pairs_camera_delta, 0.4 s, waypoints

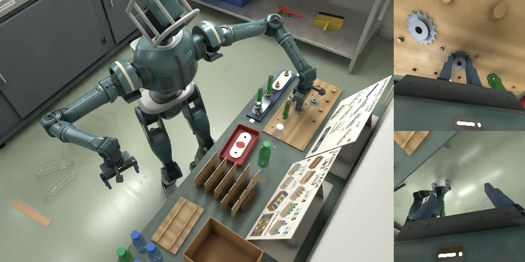R -288 183 1323, 6 60 80, -83 48 -29, 110. L 517 -127 1711, 6 59 80, -59 67 -45, 29. Base. Camera 1350, -6 -60 -80

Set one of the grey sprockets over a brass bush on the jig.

L: position x=-9 y=-30 z=-23 rotation rx=+0.0 ry=+0.1 rz=+0.3 grip=-10
